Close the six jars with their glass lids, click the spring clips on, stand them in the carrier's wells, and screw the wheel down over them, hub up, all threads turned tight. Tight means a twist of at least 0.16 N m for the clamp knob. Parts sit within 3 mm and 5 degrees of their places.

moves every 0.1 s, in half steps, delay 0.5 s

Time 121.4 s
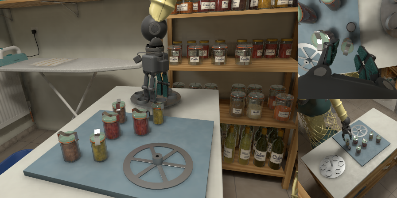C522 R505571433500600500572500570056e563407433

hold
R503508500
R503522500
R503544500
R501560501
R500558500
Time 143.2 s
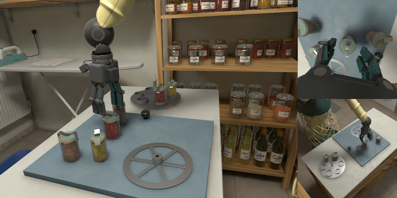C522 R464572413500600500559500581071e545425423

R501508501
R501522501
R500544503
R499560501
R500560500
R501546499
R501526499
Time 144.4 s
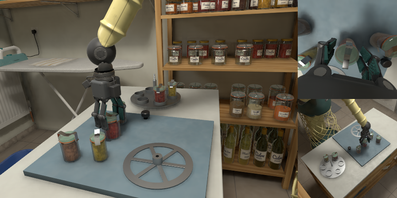C522 R465587413500600500559500581071e538434422

hold
hold
hold
R500498500
R500496500
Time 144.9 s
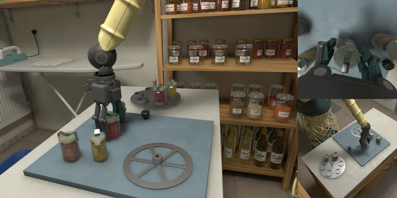C522 R464588413500600500559500581071e538435422

R500488500
R500474500
R501458499
R503436500e527462508
R500420503e533454511
R503410511501504499500e540450512
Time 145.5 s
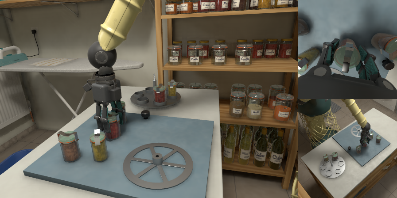C522 R464587413500600500559500581056e538434422

R505406518501508499500e546448511
R510410531500512500500e548448516
R517420547500516500500e545452521
R522440565500522500500e540462527
R523456579500526500500e533470529
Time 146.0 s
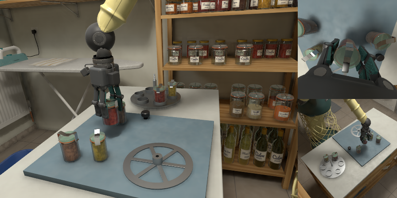C522 R465570415500600500560500580056e546423424

R528474592499530499500e527478532
R531488600500534500500e523486534
R533496604500536500500e519490536
R533498604501536499500e515492535
R533500604501536499500
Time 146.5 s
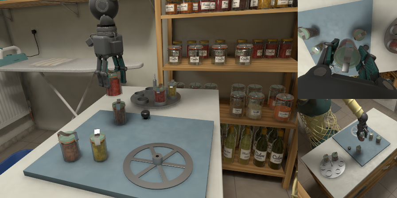C522 R469551429500600500573500568056e558411430

R533502604503536500500
R533500604501536501500
R533500604500536500500
R534500606500536500500
R533500604501536499500
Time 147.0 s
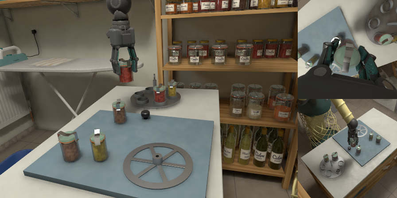C522 R478551457500600499592500540056e563409441

R534500603501534499500e508508539
R533502602501534501500e510510543
R531504603501536501500e505512542
R531510600501534499500
R529524590501532499500
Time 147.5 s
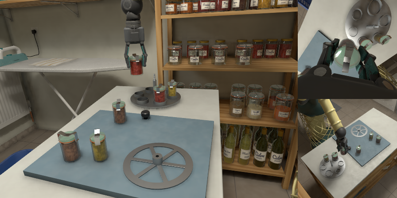C522 R487552487500600499600500507056e566409451

R526536579501528501500
R522548568501524501500
R517556553500518500500
R512560535500512500500
R508554521501508501500
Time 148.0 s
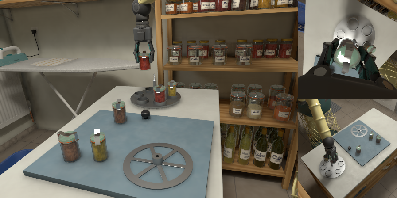C522 R496555514500600499597499474056e566414464

R505540510
R503526503
R500512500
R500504497
hold
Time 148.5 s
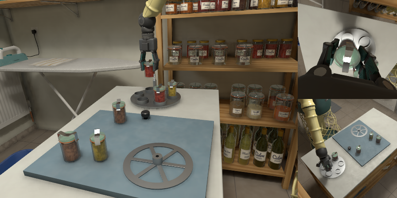C522 R500571528500600499591500459056e561424473

hold
hold
hold
hold
R501506499
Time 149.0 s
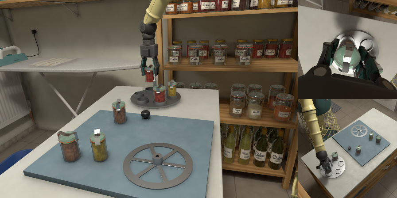C522 R500575528500600500591500459056e560427475

R500518497
R500534497
R499542499
R501538499500502500500
R501526499
R501518499
R503516497
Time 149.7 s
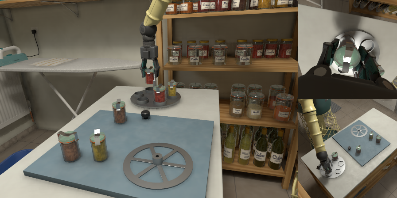C522 R500580528500600500591500459056e558430476

R500510497
R500504497
R501500499e502504507
Re503502508
hold
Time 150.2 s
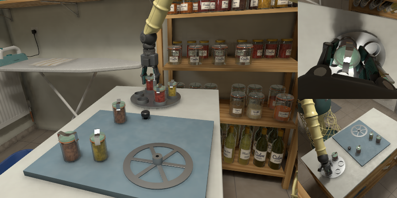C522 R500589528500600500591500458056e555436478

hold
R501504499500500500511
hold
hold
hold
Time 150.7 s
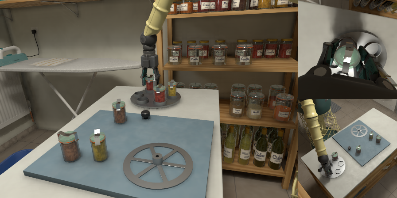C522 R500589528500600500591500458056e555436479

R500496497
R500492497
R500488500
R500476500
R500462497500498500500
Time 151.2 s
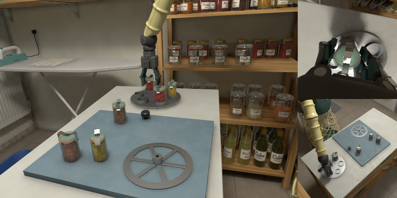C522 R500590528500600500591500458067e555436479

R500442494
R498428490500498500500
R495414485500496500500
R492406479501492499500e532446467
R485412465501488499500e529450464
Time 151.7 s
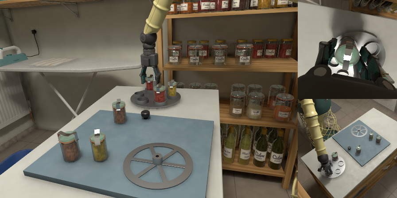C522 R500585528500600500591500459067e556433477

R479424452500484500496e522456460
R472444438499478499500
R467460425499472499500
R464480414500470500500
R461494406500468500500
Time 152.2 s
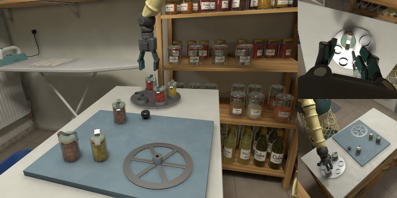C522 R498562523500600500594500465067e564419469

R459506402500466500500
R457510400500464500500
R456512402500464500500
R457512400499464499500e481510473
R457512400499464499500e482512476
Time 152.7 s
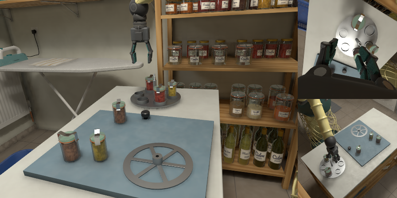C522 R489553502500600500599500490063e565413458

R457512400499464501500e478512470
R457512400499466501500e477512469
R457512400500466500500e475514467
R457512400500464500500
R458512403499464501500
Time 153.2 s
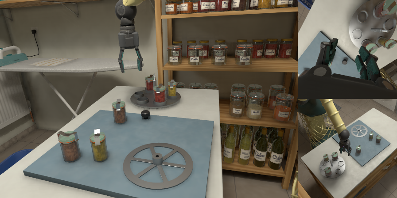C522 R477557475501600501597499524063e559415448

R457512400499464501500
R457512400499466501500
R457512400499466501500
R459514402500464500500
R457512400500464500500
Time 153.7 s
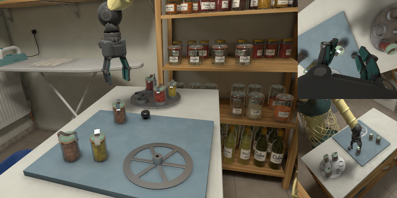C522 R465560448500600501583499555063e552419438

R457512400499464501500
R459512402499466501500
R459514405500466500500e471540469
R461516409500466500500
R463516416499470501500
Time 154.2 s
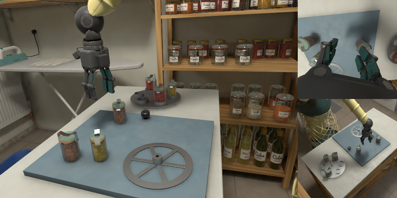C522 R453564420500600501560499580063e544427426

R470516428499476501500
R477514442499480501500
R482512460499486501500
R489512474499490501500
R495508488
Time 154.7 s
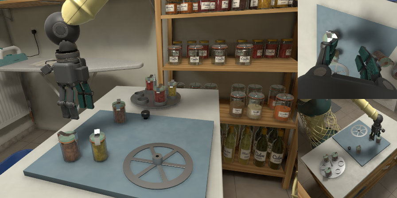C522 R442568395501600501531499595063e536438417

R500504494500498500500
hold
R499500499
hold
hold
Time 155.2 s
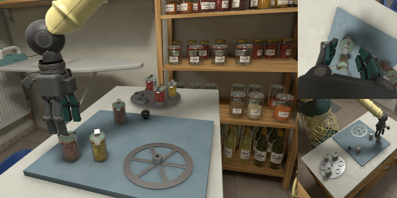C522 R438571385500600500519500598063e532444412

hold
hold
hold
R501500501
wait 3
R500508500
R501522501
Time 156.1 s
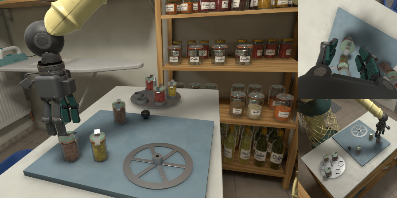C522 R438572385500600500519500598063e532444412

R501544501
R500560500
R499560499
R500546500
R503526500
R503514500
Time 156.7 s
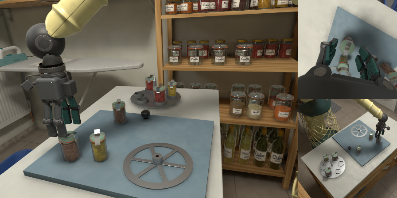C522 R438575385500600500519500598063e531447412

hold
hold
R500498500500500500477
hold
hold
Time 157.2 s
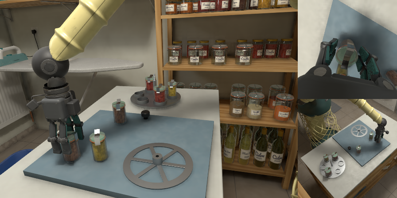C522 R438587385500600500519500598063e528454411

R500500500
hold
R500496500
R500490500
R500474500
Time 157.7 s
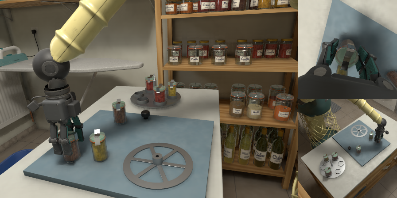C522 R438588385500600500519500598049e528454411

R500458500
R501438501
R503424503500498500500e521456516
R506412511500494500500
R511410521500492500500
R519418536500486500500
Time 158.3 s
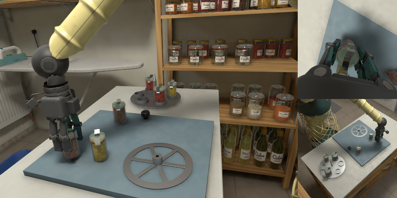C522 R438584385500600500519500598049e528452411

R526430550500480500500
R532448569500474497500
R539464580500470497500
R542480588500466500500
R545490591500462500500
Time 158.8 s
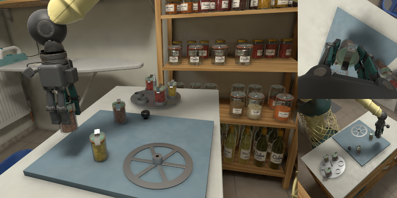C522 R440563388499600500514500599049e535439415

R545496594501462499500e532484593
R547498595501464499500
R547498595501464499500
R547498595500462500500
R547496595500462500500
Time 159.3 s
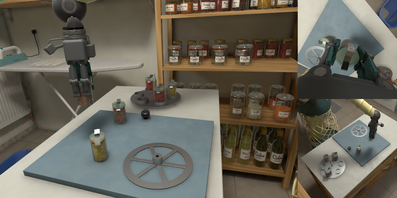C522 R451553412499600500482500598049e546425438

R547498595501462499500
R545498594501464499500
R545498594501464499500e549508589
R547496595501462499500
R548498596500462500500
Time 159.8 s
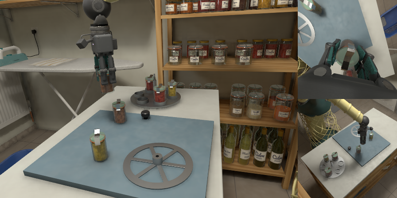C522 R464553438499600499448500586049e557423463

R546504592500464500500
R543508590501464499500
R542520583501466499500e545528570
R538534574500470500500e538534563
R531548562501476501500e523536550
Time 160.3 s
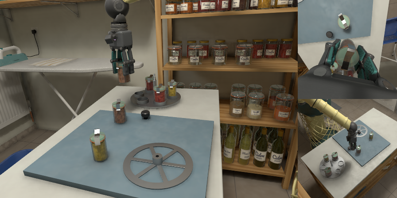C522 R476553464500600499421500562049e572425487

R524556548503482500500
R516556533501486499500
R510552519500492500500
R506542508501496501500
R503528503
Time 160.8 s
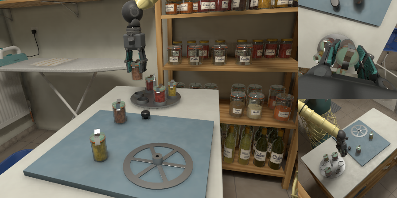C522 R487561486500600499406500535049e583433505

R503514500500500500500
R501504499
hold
hold
hold
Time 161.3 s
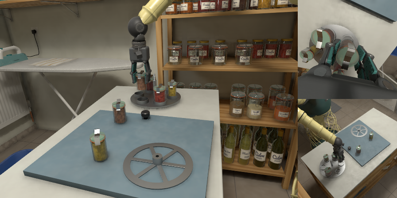C522 R489574492500600500404500528049e581439509

R501498499
hold
hold
hold
hold
hold
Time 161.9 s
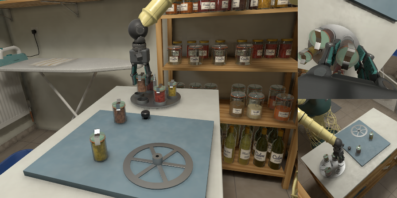C522 R489575492500600500404500528049e580440509

R500496497
R500494497
hold
R501496499
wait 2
R500506497
R500518497
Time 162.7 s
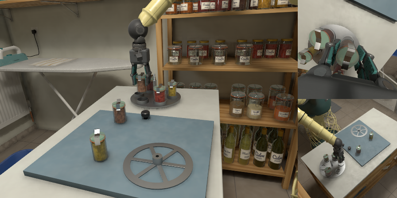C522 R489575492500600500404500528049e580440509

R500534497e485520502
R500544497e480524501
R500538497e482520500
R500526497
R501518499
R501516499
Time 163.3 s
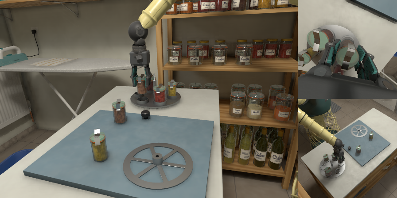C522 R489580491500600500404500528049e578442509

R501512499
R500506497
R501502499
hold
hold
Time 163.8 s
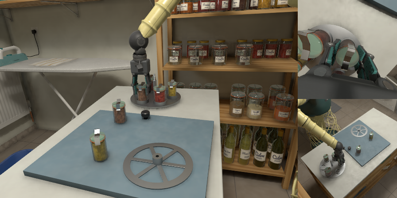C522 R489588491500600500404500528049e574446509

R501504499500500500511
hold
hold
hold
R501496499
R500492500
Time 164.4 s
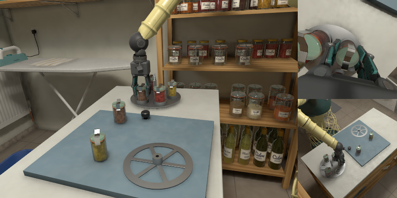C522 R489589491500600500404500528049e574447508

R500484500
R500470497
R500452497
R500436494
R498426487500498500500e530468500
